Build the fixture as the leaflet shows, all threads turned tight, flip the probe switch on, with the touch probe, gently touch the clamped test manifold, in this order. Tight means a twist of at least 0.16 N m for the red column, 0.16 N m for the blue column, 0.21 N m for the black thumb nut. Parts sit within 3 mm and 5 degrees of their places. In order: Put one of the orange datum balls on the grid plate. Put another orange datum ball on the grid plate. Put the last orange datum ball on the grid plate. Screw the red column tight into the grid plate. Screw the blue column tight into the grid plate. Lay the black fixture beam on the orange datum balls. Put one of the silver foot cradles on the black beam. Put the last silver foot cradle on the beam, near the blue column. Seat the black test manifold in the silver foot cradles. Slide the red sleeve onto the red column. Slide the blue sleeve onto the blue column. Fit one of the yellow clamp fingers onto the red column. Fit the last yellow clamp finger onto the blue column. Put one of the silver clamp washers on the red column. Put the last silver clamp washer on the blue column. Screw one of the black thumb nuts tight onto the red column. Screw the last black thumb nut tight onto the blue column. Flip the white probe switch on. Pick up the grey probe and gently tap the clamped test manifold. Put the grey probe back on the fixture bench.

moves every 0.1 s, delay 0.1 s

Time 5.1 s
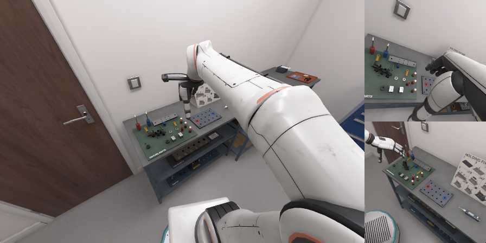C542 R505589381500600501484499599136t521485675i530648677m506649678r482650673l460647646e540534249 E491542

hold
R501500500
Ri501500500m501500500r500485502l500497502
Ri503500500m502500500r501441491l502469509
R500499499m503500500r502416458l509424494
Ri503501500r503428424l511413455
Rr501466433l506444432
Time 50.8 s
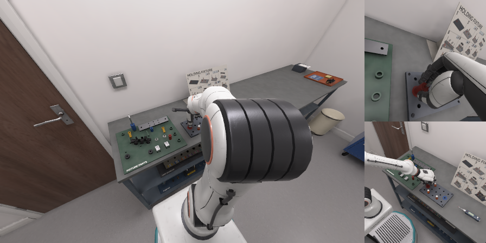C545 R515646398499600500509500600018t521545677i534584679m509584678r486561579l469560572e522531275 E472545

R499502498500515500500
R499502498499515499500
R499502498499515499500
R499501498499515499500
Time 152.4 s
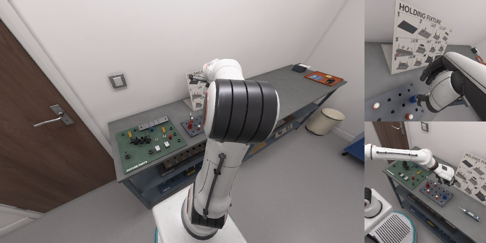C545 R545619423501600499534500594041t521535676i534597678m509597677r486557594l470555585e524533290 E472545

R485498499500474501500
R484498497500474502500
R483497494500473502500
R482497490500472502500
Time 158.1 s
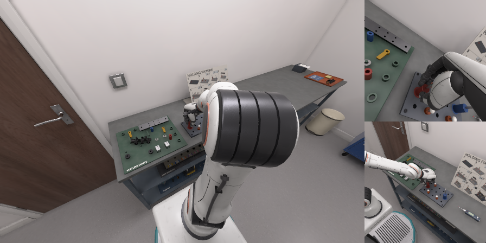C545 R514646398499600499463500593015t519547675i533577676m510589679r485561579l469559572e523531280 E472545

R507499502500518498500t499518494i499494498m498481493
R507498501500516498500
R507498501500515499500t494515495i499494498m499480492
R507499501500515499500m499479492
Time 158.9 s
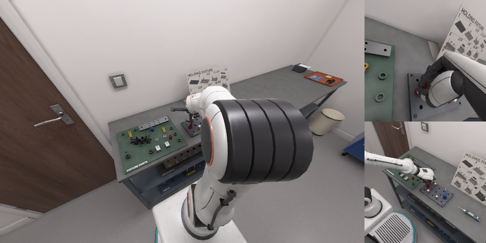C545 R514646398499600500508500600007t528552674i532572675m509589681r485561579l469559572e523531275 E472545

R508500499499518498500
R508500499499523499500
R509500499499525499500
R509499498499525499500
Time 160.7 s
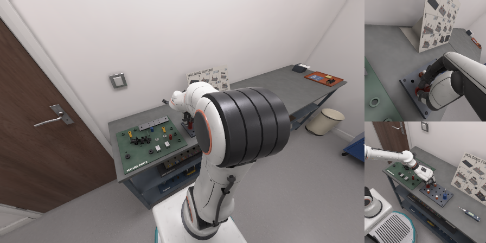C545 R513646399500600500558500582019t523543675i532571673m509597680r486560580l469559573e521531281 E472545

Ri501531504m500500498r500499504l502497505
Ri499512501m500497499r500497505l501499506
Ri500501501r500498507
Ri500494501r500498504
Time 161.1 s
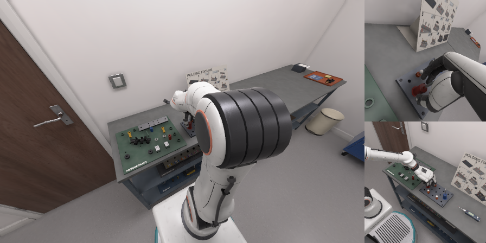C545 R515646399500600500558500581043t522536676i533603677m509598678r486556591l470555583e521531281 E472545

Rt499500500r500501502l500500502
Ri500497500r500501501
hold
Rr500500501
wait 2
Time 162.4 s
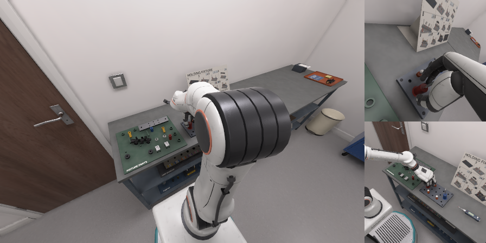C545 R515646399500600500558500581040t521536676i534597678m509598678r486557594l469555585e520531281 E472545

R500475500
R500464500
R500459500t500497500i500503500m500503500
R499456501500501500500t500494500i500506500m500506500
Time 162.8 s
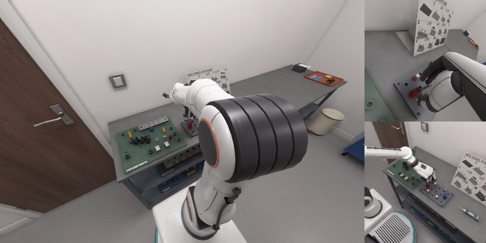C545 R515634399500600500559500581040t521536676i534597678m509598678r486557594l469555585e522531276 E472545

R496458502500503500500
R484476509501513501500
R470497516503524503500
R461509521503530503500
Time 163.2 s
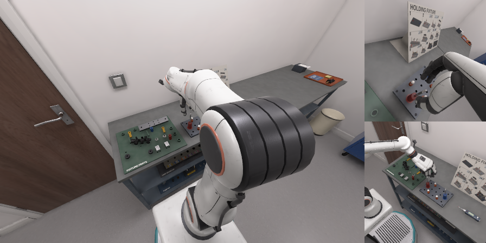C545 R508621403497600504574499568052t521530676i534603678m509603678r486557594l469555585e520531279 E472545

R460511521503531504500
R460512519503531505500
R462512517503530506500
R463512513502530507500
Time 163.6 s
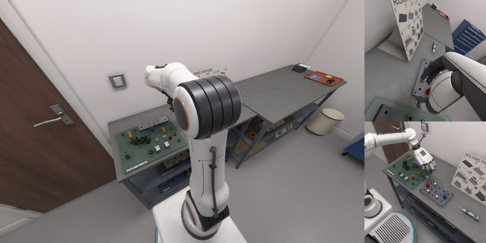C545 R492624410494599510595502532052t521530676i534603678m509603678r486557594l469555585e512534295 E472545

R465512509502530507500
R467511505502530508500
R468511501502530509500
R469511496501530510500
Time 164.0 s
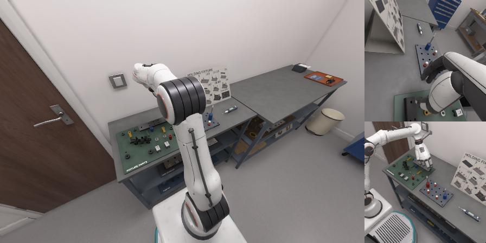C545 R477629414490598518598513486052t521530676i534603678m509603678r486557594l469555585e501542312 E472545

R470511492501529510500
R472511488501529511500
R473511485500529511500
R474511484499529512500
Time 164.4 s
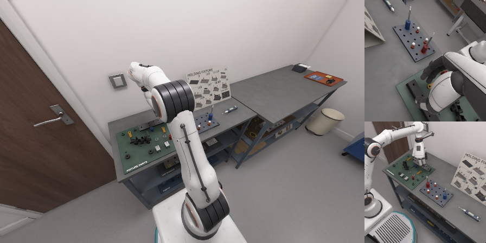C545 R462634410485595526576528441052t521530676i534603678m509604678r486557594l469555585e495549320 E472545

R475511485500528512500
R481513488500522510500
R487515491499514508500
R494511495499507505500
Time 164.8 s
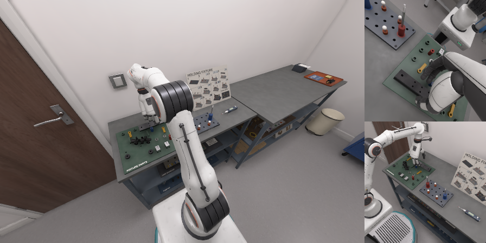C545 R453639405483593532550536421052t521530676i534603678m509604678r486557594l469555585e495549321 E472545

hold
hold
hold
R502507501498500500500
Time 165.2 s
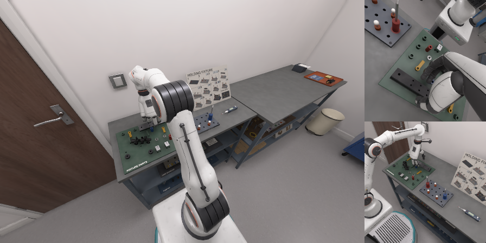C545 R452641405481593532546537419052t521530676i534603678m509604678r486557594l469555585e495549321 E472545

R502515502497501498500
R501518502497501498500
R500517501
R501515500500500500500
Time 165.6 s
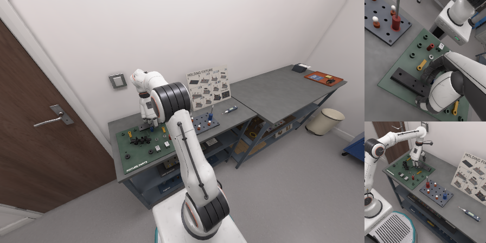C545 R452649405484595528546533417052t521530676i534603678m509604678r486557594l469555585e493553325 E472545

R501513499
R501508499500500500500
hold
hold
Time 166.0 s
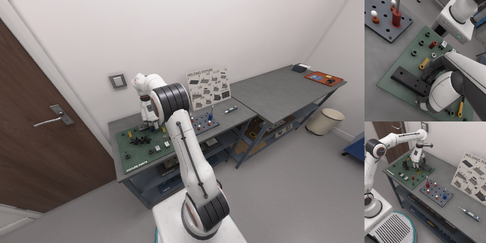C545 R452652405484595528546532417052t521530676i534602678m509604678r486557594l469555585e493554326 E472545

Rt500504500i500498500m500497500
Rt500506500i500496500m500495500
hold
Rt500504500i500496500m500495500
Rt500504500i500496500m500495500
Ri500496500m500495500
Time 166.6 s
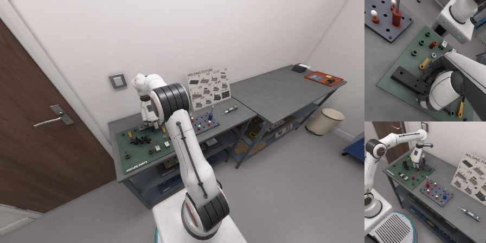C545 R452653405484595528546532417040t521536676i534598678m509597678r486557594l469555585e493554326 E472545

Rt500499500i500496500m501500500
Rt501505499i500498500m500497499
Rt502518495i499493498m500492497r500501497l501501497
Rt503530491i498487496m499486495r500500496l501501496
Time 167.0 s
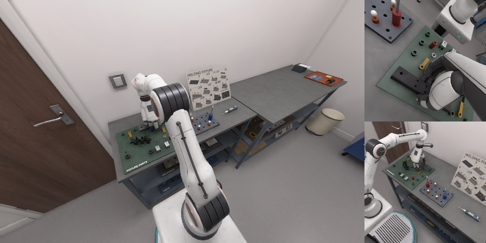C545 R452653405484595528546532417037t521537676i534596678m509596678r486557594l469555585e493554326 E472545

Rt503532490i498485496m499484494r500500496
Rt503532490i498485496m499484494r500500496l501501496
Rr500500496
Ri498485496r500501496l501501497
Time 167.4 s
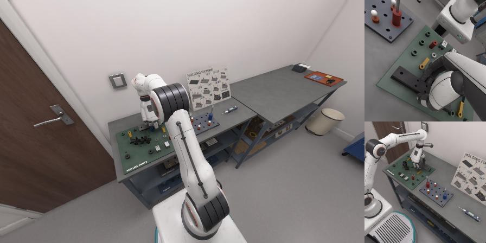C545 R452653405484595528546532417034t521539676i533595678m509595678r486557588l470557580e493554326 E472545

Rr500501496l500501497
hold
Rr500501496l500501497
R501498499
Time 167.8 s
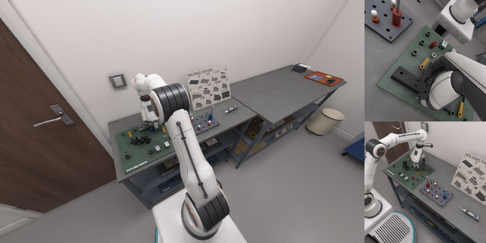C545 R452653405484595528546532417034t521539676i533595678m509595678r486558584l470558576e493554326 E472545

Rr499501497l500501497
hold
Rr499502498
hold
hold
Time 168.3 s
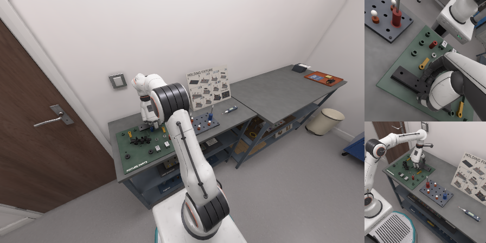C545 R452653405484595528546532417034t521540676i533595678m509595678r486560580l469559573e493554326 E472545

R501487499
R502476500500499500500
R505470505501494498500
R510471510501488496500
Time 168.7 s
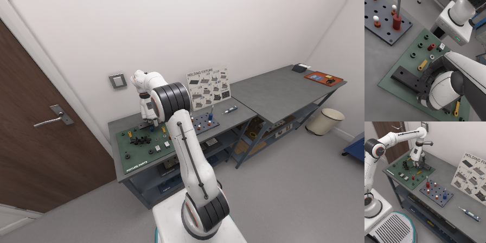C545 R453645406484595528549532419034t521540676i533595678m509595678r485560580l469559573e493552325 E472545

R516476517502480493500
R521484522503473491500
R523488525503470490500
R523488525503469490500
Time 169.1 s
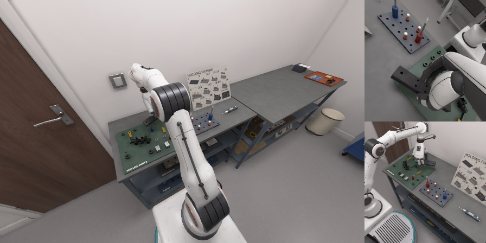C545 R460638413485596525575528440034t521540676i533595678m509595678r485560580l469559573e493553325 E472545

R524487525503469490500
R524487524503469490500
R524487523504469491500
R525487520504469491500
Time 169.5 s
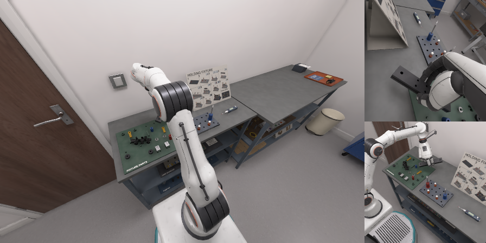C545 R470634424487597522597517482034t521540676i533595678m509595678r485560580l469559573e495551323 E472545

R526487515503469491500
R527486512503469492500
R528486508503469492500
R529486505503468492500
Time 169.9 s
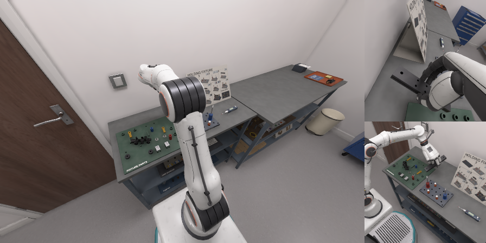C545 R481629431489598519595505529034t521540676i533595678m509595678r485560580l469559573e502544315 E472545

R529487500502469493500
R530487496502469493500
R531486493503469493500
R532486489503469494500
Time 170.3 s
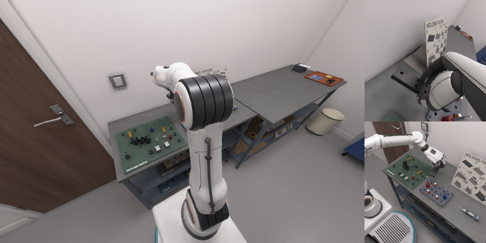C545 R494624431491598516571495570034t521540676i533595678m509595678r485560580l469559573e512536302 E472545

R529487487502472495500
R526489486501476495500
R524490487501479496500
R521491488501482497500
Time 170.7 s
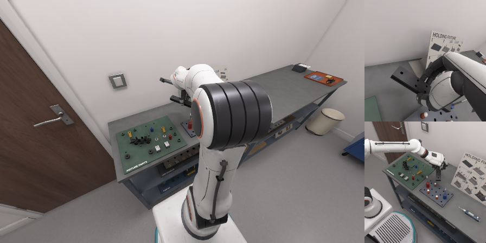C545 R506620426493599514536490593034t521539676i533595678m509595678r485560580l469559573e519532288 E472545

R518491489501485497500
R516492489501486498500
R517493489500486498500
R517493489500486498500
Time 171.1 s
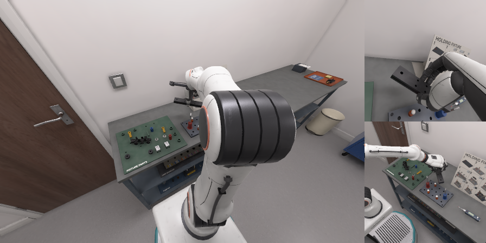C545 R513618421494599513512487598034t521539676i533595678m509595678r485560580l469559573e522531280 E472545

R516493489500486498500
R516493489500486497500
R517493489500486498500
R518493488499485498500
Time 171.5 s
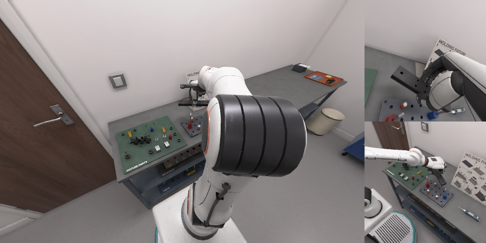C545 R520616416495599512490487599034t521539676i533595678m509595678r485560580l469559573e522531277 E472545

R520492487499482497500
R521491486499480497500
R520494486500481498500
R517502488499484498500
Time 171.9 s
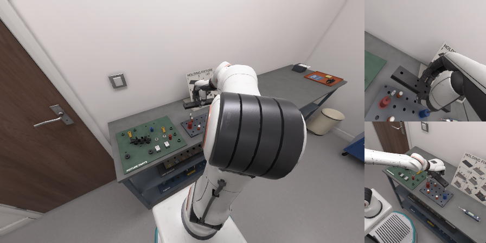C545 R529613411496599511463488592034t521539676i533595678m509595678r485560580l469559573e522531277 E472545

R512507491499489499500t502531490r500501499l500500499
R506505495
R501501498499499500500
hold
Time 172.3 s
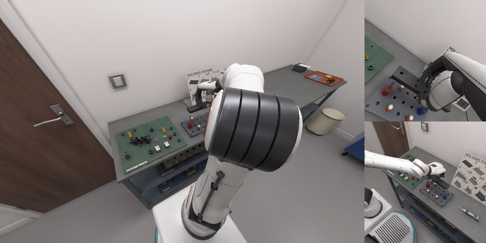C545 R533615408496599511451489586034t521539676i533595678m509595678r486561579l468559572e523531280 E472545

hold
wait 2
R500499499
hold
hold
